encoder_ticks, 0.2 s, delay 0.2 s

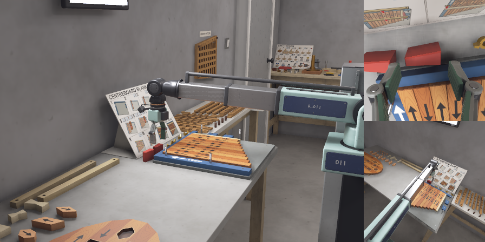R joints 84 93 175 174 0 -93 14, 129 -804 932, 0 0 -100, -99 14 0, 64. Torso joints 634. Base. Camera 1554 -31 1440, -88 -41 -26, -42 91 0
3008,3101,175,174,2049,993,2206,64,634,0,0,2048

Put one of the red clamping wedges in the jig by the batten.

3008,3095,175,174,2052,1001,2212,64,634,0,0,2048
